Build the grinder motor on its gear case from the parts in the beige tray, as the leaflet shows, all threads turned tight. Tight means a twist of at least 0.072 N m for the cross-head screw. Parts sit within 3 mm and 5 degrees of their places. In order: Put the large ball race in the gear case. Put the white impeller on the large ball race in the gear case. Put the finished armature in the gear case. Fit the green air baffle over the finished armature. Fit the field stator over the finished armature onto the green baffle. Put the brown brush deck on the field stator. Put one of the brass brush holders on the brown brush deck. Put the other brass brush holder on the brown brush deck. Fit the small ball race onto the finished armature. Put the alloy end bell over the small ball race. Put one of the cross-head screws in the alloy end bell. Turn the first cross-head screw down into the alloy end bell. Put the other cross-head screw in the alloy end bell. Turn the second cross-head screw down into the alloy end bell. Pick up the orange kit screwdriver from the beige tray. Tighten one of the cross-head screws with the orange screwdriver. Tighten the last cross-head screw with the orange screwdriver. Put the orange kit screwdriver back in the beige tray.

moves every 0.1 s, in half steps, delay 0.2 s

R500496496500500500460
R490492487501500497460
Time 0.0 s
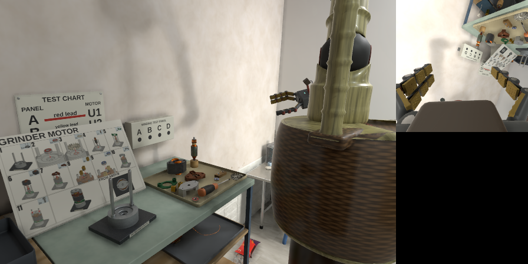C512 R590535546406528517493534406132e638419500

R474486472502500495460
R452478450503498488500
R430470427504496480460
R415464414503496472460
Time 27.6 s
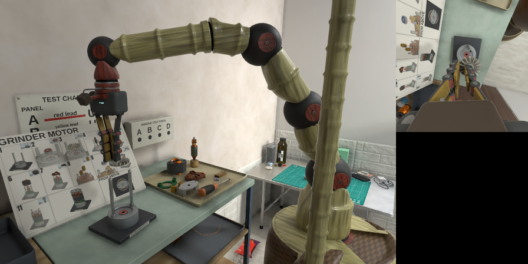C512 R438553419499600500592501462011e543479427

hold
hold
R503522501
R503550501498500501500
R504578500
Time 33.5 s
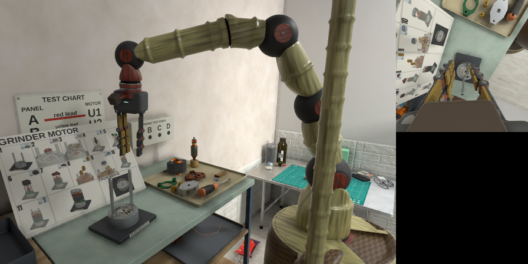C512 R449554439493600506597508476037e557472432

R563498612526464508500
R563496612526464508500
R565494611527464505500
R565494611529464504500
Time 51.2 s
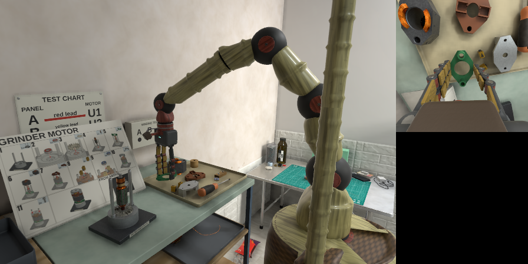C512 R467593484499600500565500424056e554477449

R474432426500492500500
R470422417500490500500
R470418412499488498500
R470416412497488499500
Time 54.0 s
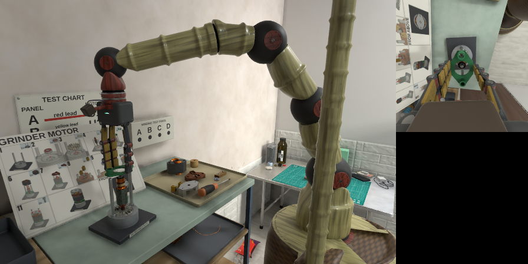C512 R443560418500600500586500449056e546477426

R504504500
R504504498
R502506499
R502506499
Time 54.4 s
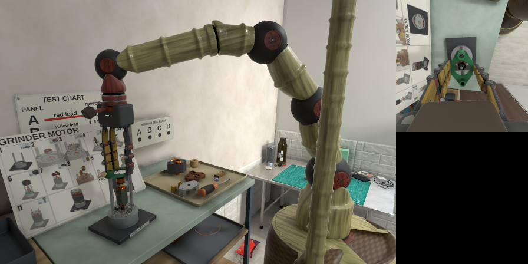C512 R443561418500600500586500449056e546477426

R503506501
R504506500
R504504500
hold
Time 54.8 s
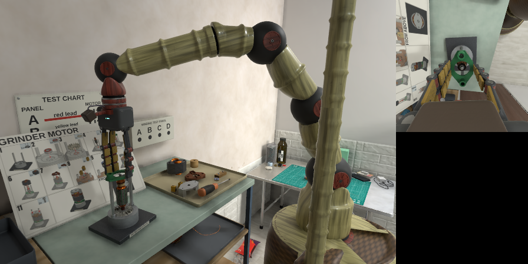C512 R443564418500600500586500449056e546478426

hold
R504512500
R504528500
R504540498
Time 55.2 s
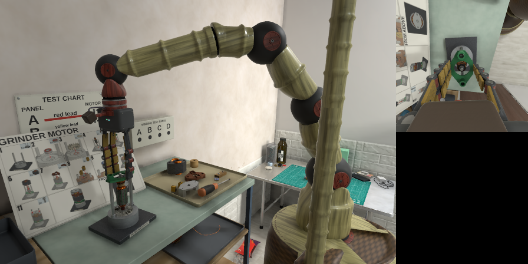C512 R443564418500600500586500449056e546478426

R504542498
R504540500
R504538500
R504538500
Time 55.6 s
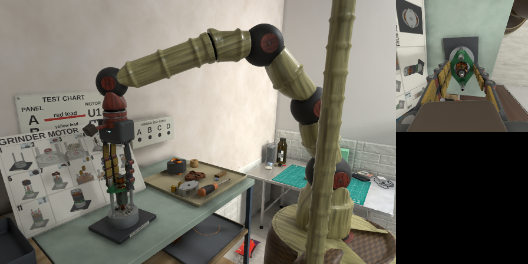C512 R443572417500600500586500449056e544479426

R504540498
R504540500
R504540500
R504530500
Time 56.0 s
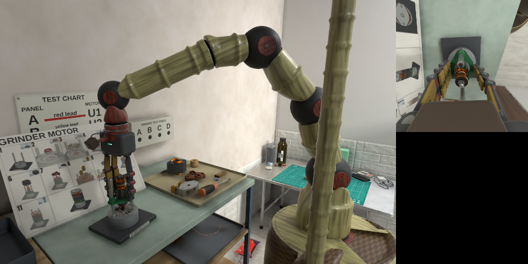C512 R443582418500600500586500449056e543481426

R504520498
R504510498
R504510500
hold
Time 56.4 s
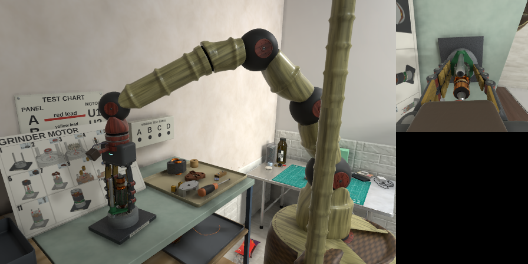C512 R443589418500600500586500449056e541482426

hold
hold
R504500498500500500510
R504500498500500500509
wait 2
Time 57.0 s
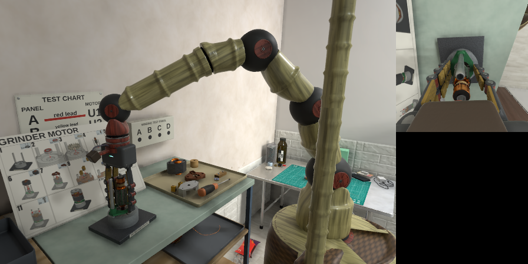C512 R443590418500600500586500449056e540483426

hold
R503494501
hold
hold
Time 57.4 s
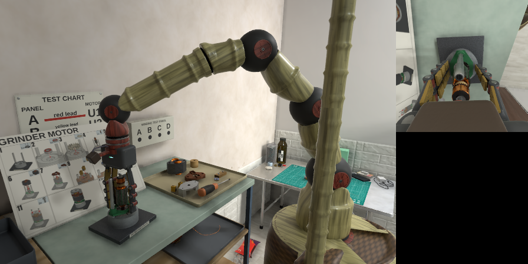C512 R443590417500600500586500449065e540483426

hold
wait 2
R503472501
R503444501
R503414501
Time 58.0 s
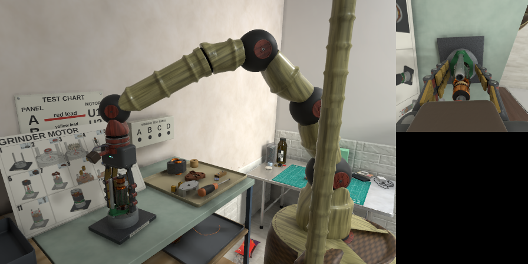C512 R443590417500600500586500449065e540483426

R504400500
R502390499
R503394501500500500539
R508412516502496499500
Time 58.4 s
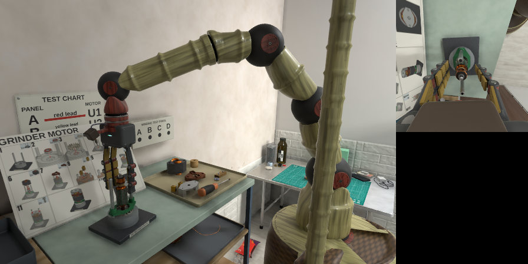C512 R443575418499600500586500449065e544479426

R518436538504492500500
R531474572511484504500
R544504599516476506500
R550522616521466508500
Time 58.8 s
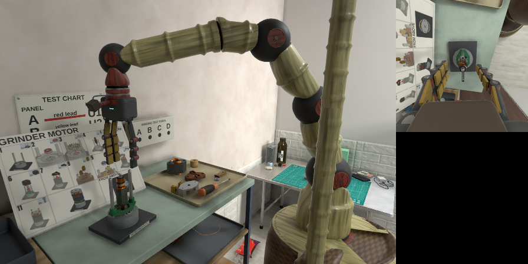C512 R445556423499600502588502452072e549476427

R550526622526460508500
R550526622532456507500
R550528622536454505500
R551528624538454502500
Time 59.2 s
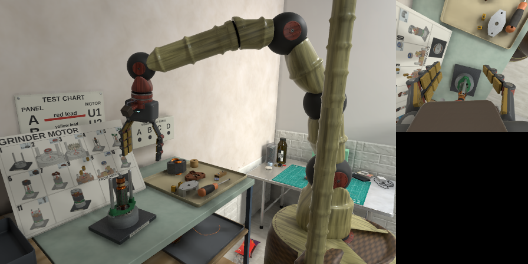C512 R455561447491598516596513476104e561471432

R551526624540454501500
R551526624541456498500
R551526624540458497500
R550526622538464496500
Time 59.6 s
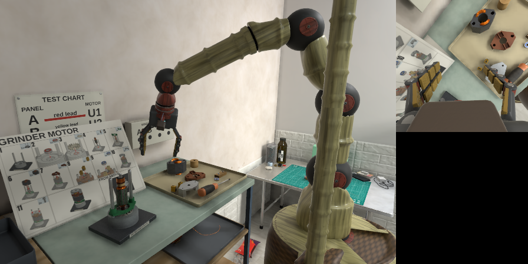C512 R465568473480591537598516513104e574468434

R550528620535468495500
R544536612528474494500
R536542596522482494500
R520544566514490498500
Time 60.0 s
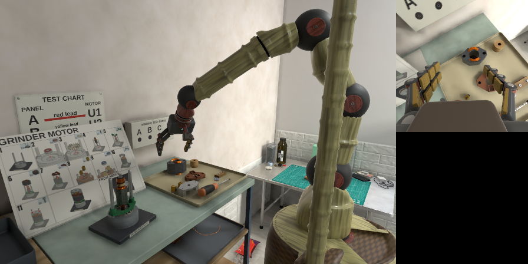C512 R473573496473582551592508538104e581468436

R506540532
R501522511
R501506502
hold
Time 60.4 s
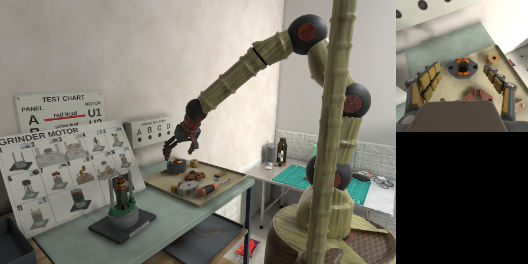C512 R477583510470577556589501546104e579470440

hold
hold
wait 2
R502512504
R502526508
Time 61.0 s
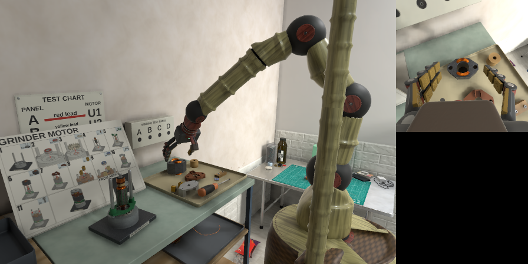C512 R477583511470577557589501546104e578471440

R499536512
R499534512
R500528509
R499518507500500500500
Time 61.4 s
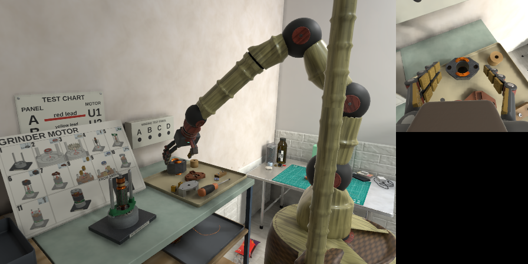C512 R477588512470577557589501546104e575473442

R502510504
hold
hold
R502494499500500500474
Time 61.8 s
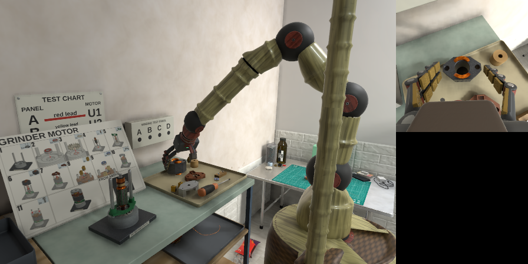C512 R476594514470577557589501546104e571475443

hold
hold
hold
hold
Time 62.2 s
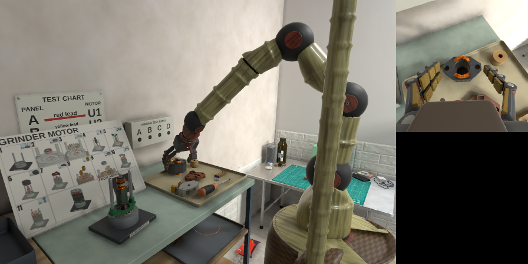C512 R476594514470577557589501546103e571475443

hold
hold
hold
R502494499
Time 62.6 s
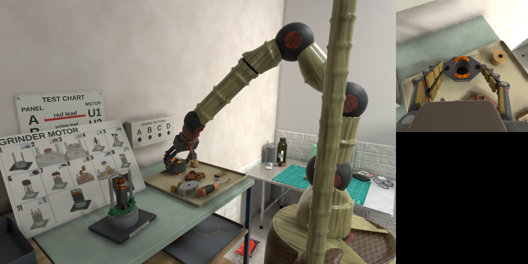C512 R476594514471577557589500546090e571475443

R502478499
R502462499
R503446501
R505442497
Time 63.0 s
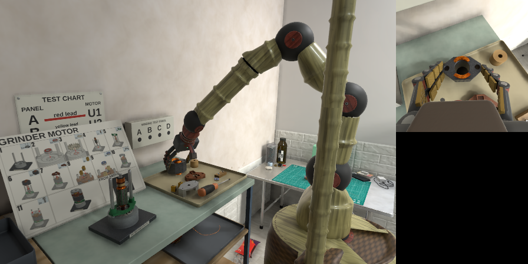C512 R476593514471577556589500546090e572475443

R504458498
R502476499
hold
hold
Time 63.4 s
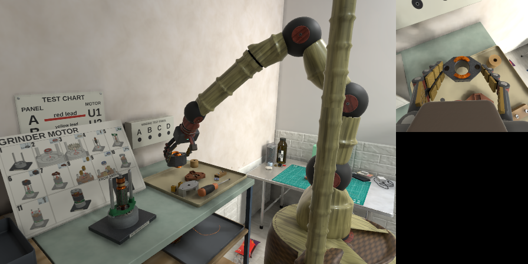C512 R476585514471577556589501546090e576472442

hold
hold
R504488498
R504488498501500502500
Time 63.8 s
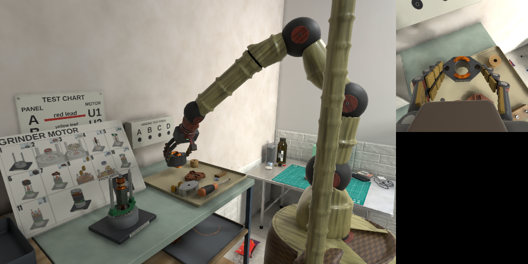C512 R476585514471577556589500546090e576472442

hold
hold
hold
R497482479
R489470459501496502500
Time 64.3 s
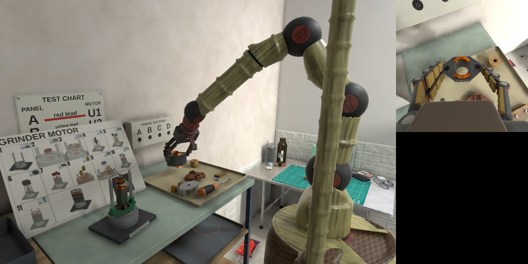C512 R476585514470577556589501546090e576472441

R479452431501492502500
R474444411500490500500
R470438397499486498500
R468438394499482498500
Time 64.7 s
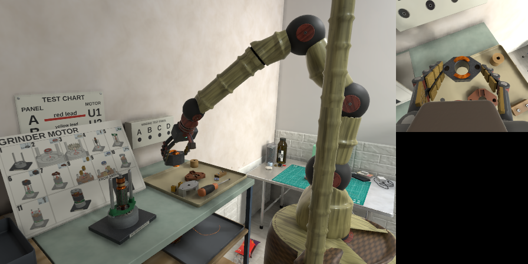C512 R474581506469577555588501548090e578470439

R468436394498480501500
R469436391498480501500
R469436391498480501500
R466436390501478502500
